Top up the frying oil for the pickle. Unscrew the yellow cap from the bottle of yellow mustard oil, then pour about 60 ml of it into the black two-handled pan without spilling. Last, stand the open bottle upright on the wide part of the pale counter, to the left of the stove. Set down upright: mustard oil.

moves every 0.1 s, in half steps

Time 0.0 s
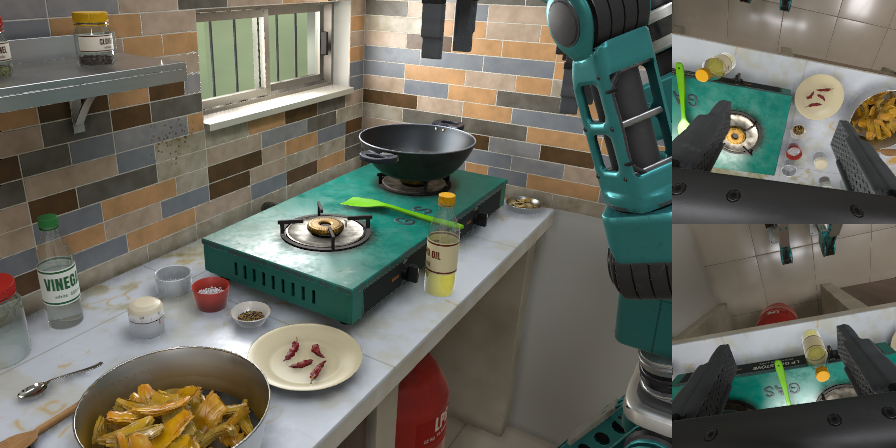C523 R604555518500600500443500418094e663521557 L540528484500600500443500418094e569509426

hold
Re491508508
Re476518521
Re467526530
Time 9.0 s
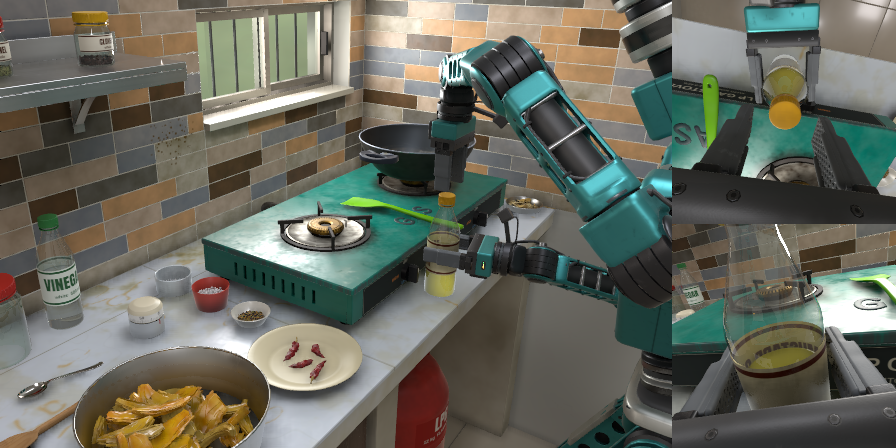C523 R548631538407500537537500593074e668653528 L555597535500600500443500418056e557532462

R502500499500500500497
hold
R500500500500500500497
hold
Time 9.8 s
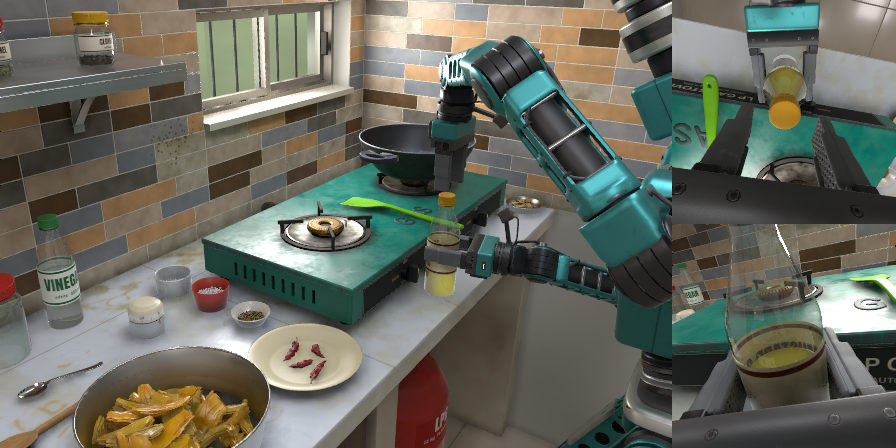C523 R548631537407500537537500593064e668653528 L555597535500600500443500418056e557532462

R500500500500500500497
hold
R500500500500500500497
hold
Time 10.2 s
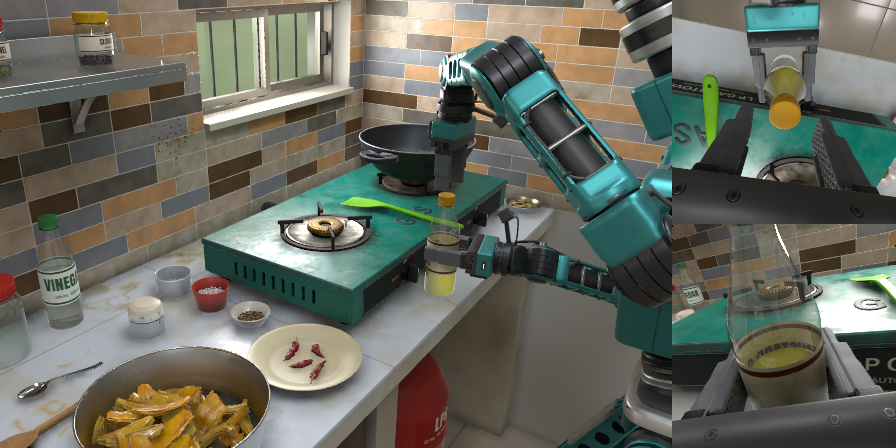C523 R548631537407500537537500593063e668653528 L555597535500600500443500418056e557532462

R500500500500500500497
hold
hold
L500502500500508500500
R500500500500500500497 L500504500500518500500
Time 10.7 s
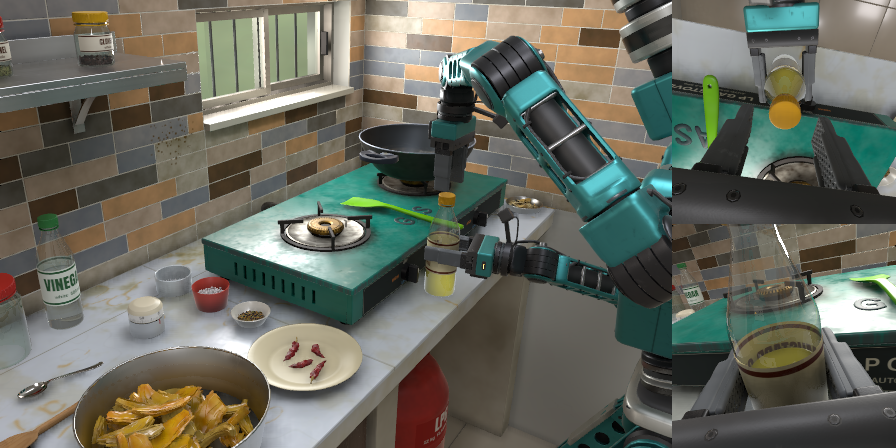C523 R548631537407500537537500593063e668653528 L555597535500600500441500419056e557532462

L500508500500528500500
L500514500500534500500
L500526500500528500500
L500532500500518500500
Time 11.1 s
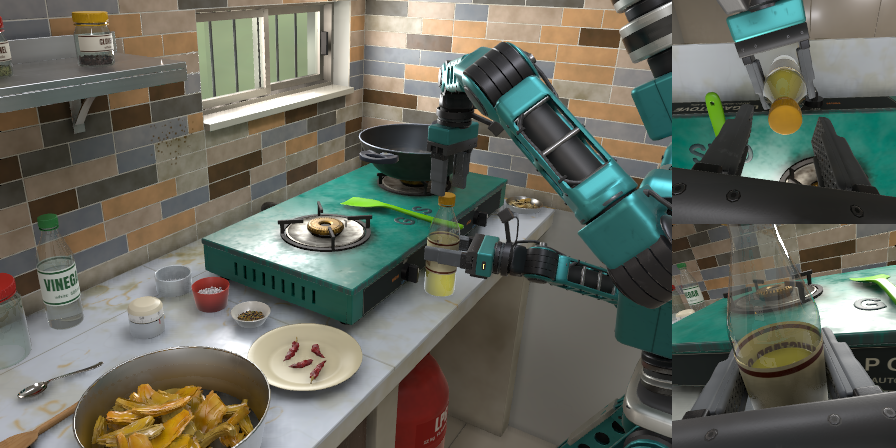C523 R548631537407500537537500593062e668653528 L555601535500600500425500434056e555535462

L500528500
L499520498500502500500
L500510500
hold
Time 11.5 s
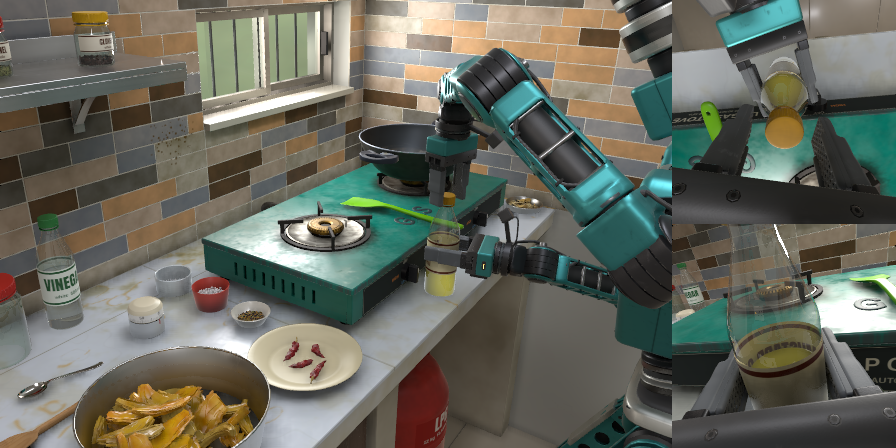C523 R548631537407500537537500593062e668653528 L555605535500600500423500437056e553536463

hold
L500500500500500500494
hold
hold
L500500500500500500494
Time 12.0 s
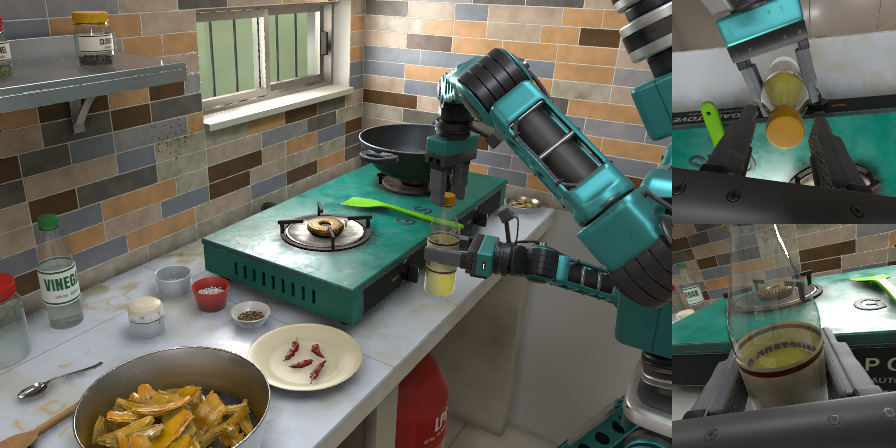C523 R548631537407500537537500593062e668653528 L555605535500600500423500437050e553536463

hold
L500500500500500500494
hold
L500500500500500500494
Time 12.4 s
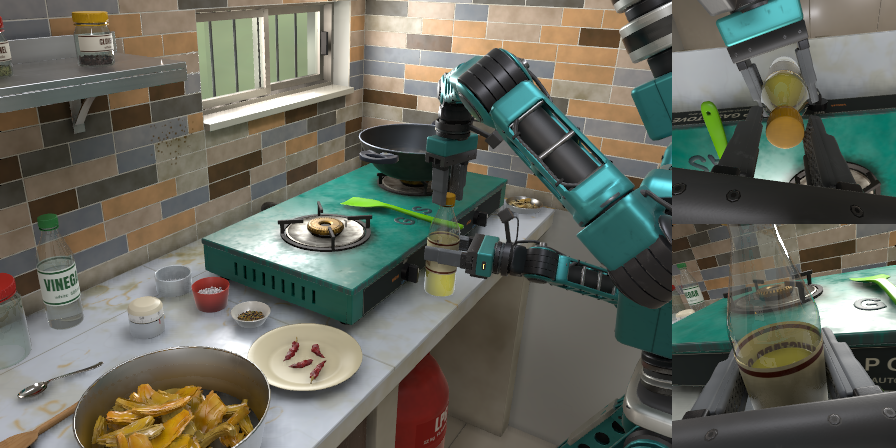C523 R548631537407500537537500593062e668653528 L555606535500600500423500437039e553536463

hold
L500500500500500500494
hold
hold
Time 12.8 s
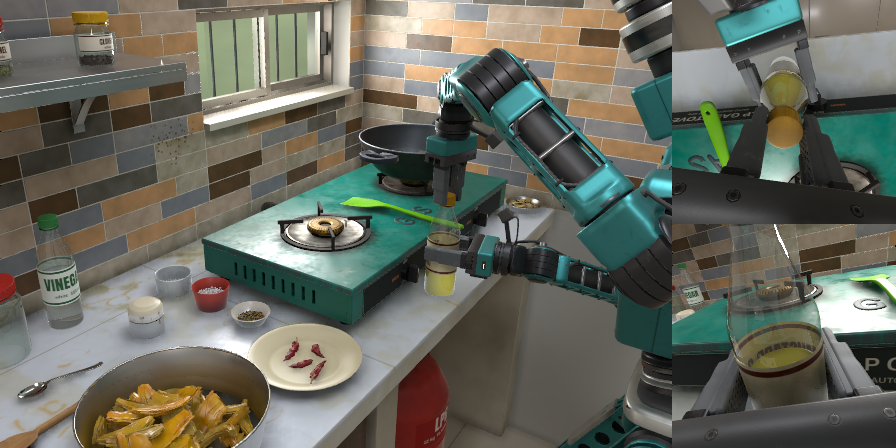C523 R548631537407500537537500593062e669653528 L555606535500600500423500437032e553536463

L500500500500498500500
L500500500500484500494
L500500500500464500500
L501498502500440500500
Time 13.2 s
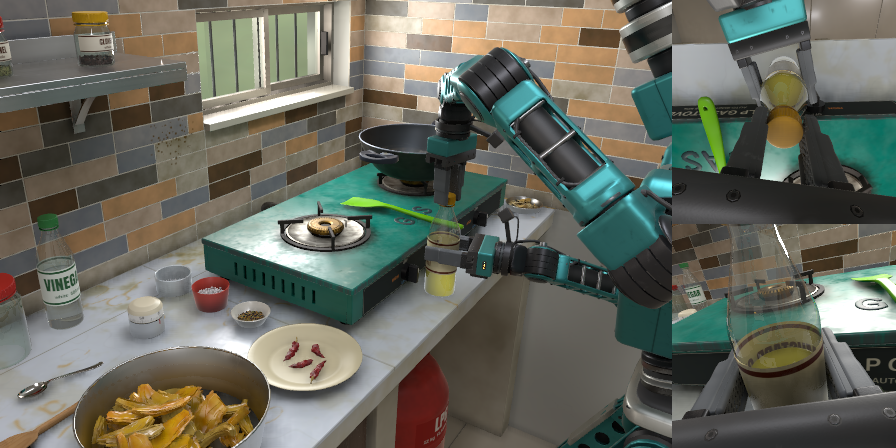C523 R548631537407500536536500593062e669652529 L555605535500600500430500429031e554536463

R501500502500504500500 L501498502500422500500e507496501
L500498500500406500500
L500498500502394499500e502498499
L500498500500392500500e492504497
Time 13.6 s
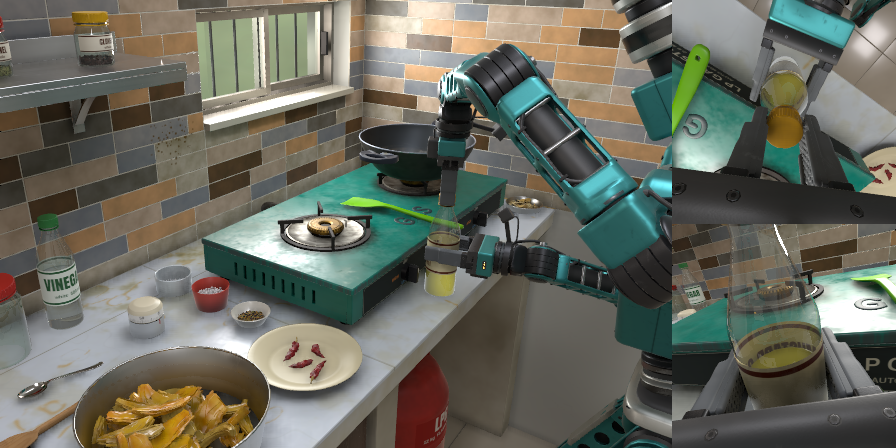C523 R548631537407500537537500593062e669653529 L555605535500600500490500401031e555535463

L500498500500392500500
L500498500502392499500e502498499
R500500500 L500496500500392500500e497502499
L500496500500392500500e497500499
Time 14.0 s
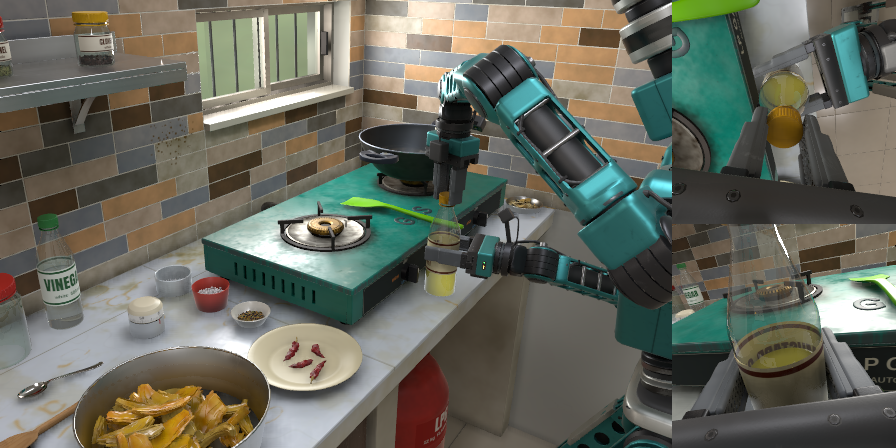C523 R548631537407500537537500593062e669653528 L555605535500600500566500425031e555535463

L500498500502392499500e499498498
L502498499502390499500e499500498
L500496500500392500500
L500496500500392500500e500498500
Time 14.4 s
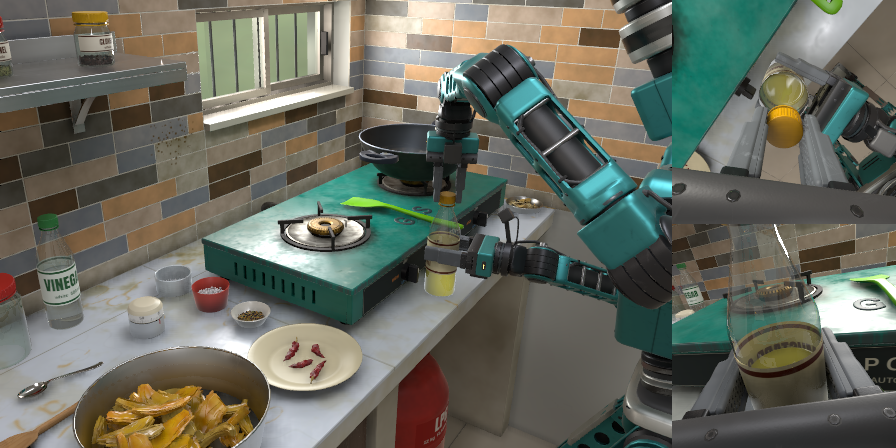C523 R548631537407500537537500593062e669653528 L555605535500600500599500487031e556535463

L500496500500392500500e492504497
L500498500502392499500
L500498500502392499500e501498497
R500500500 L502496499500392500500e499500498
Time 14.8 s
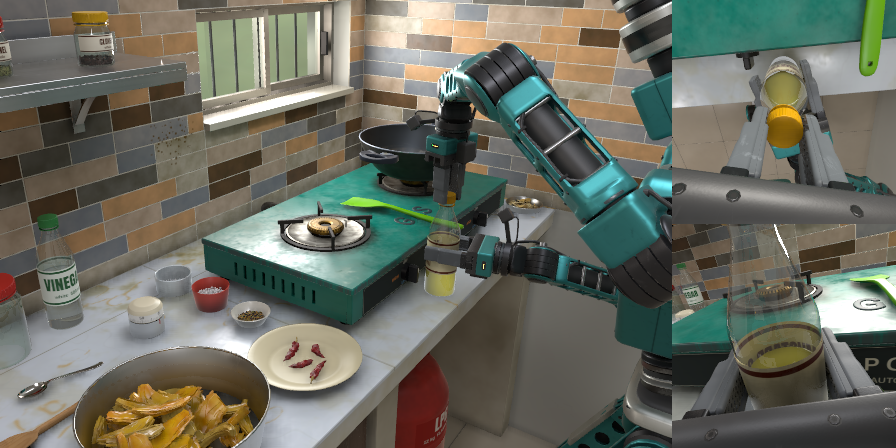C523 R548631538407500537537500593062e669653528 L555605535500600500571500571031e555535463

L500496500500392500500e500500500
L500496500500392500500e497502499
L502498499500392500500
L500498500500392500500e502498499
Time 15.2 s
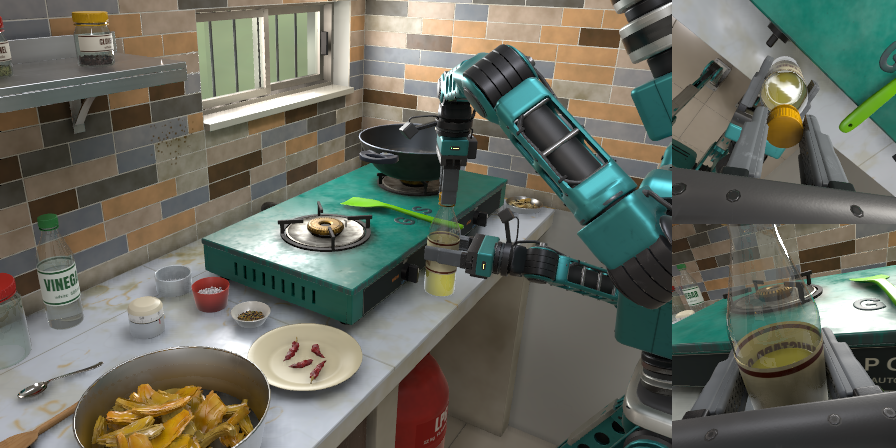C523 R548631538407500537537500593062e669653528 L555605535500600500496500600031e556535463

L502496499500392500500e497502499
L500498500500392500500
L500496500500392500500
L503496501500400500500
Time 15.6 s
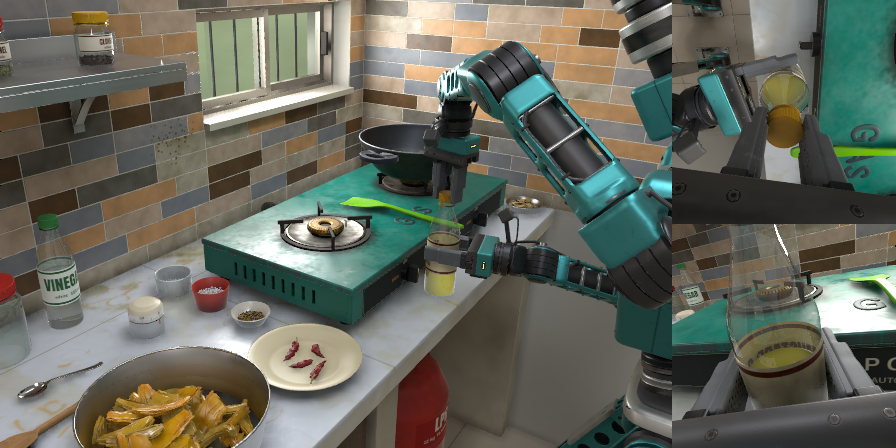C523 R548631537407500537537500593062e668653528 L555605535500600500432500573031e558534463

L500498500500414500500
L500496500500448500500
L500492500500482500500
L500492500
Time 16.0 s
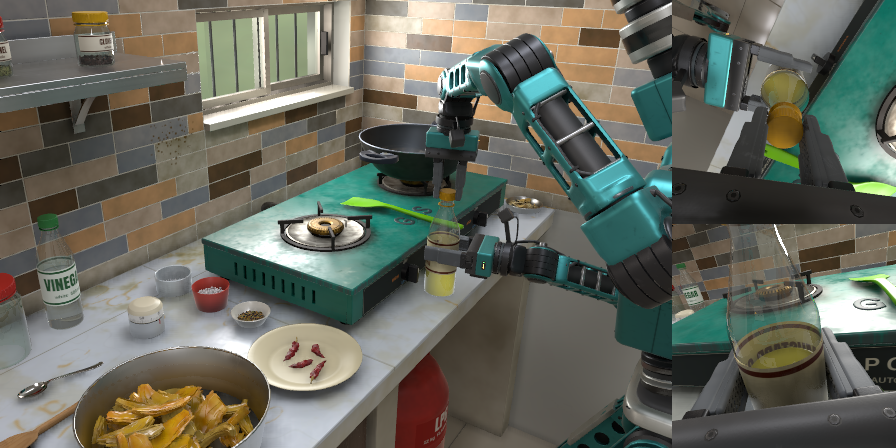C523 R548631538407500537537500593062e668653528 L555603535500600500404500529031e561532464

hold
hold
hold
L500492500
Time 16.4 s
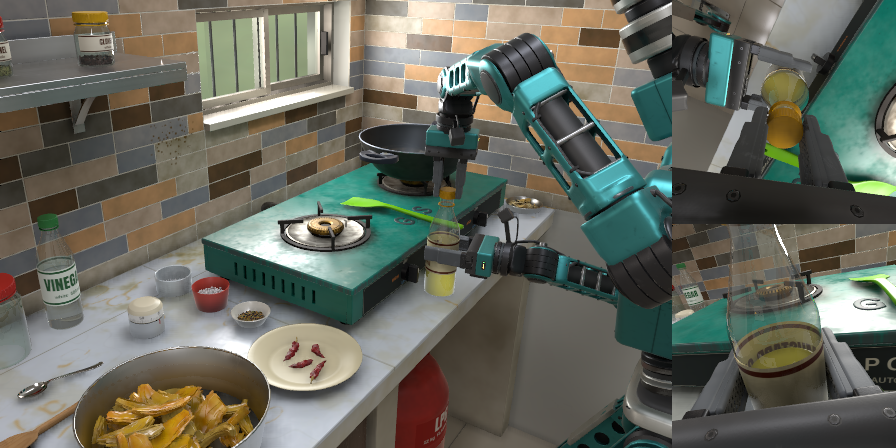C523 R548631537407500537537500593062e668653528 L555603535500600500404500530031e561531464

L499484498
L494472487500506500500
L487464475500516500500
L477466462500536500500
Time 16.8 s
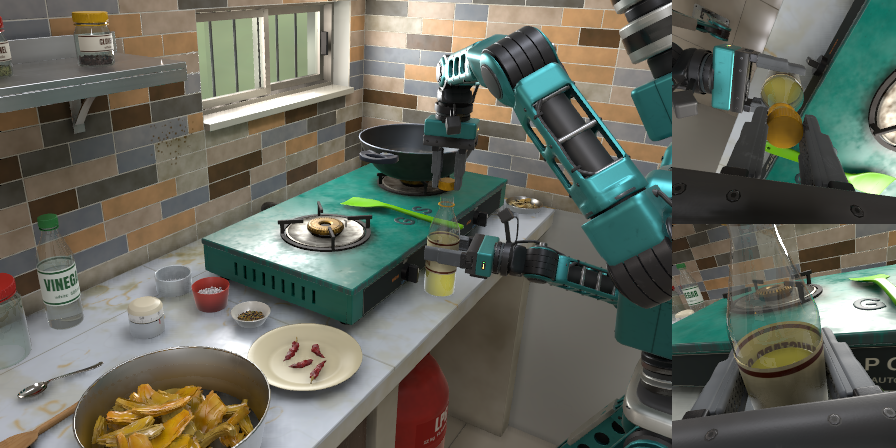C523 R548631538407500537537500593062e668653528 L553596532500600500408500538031e560529460

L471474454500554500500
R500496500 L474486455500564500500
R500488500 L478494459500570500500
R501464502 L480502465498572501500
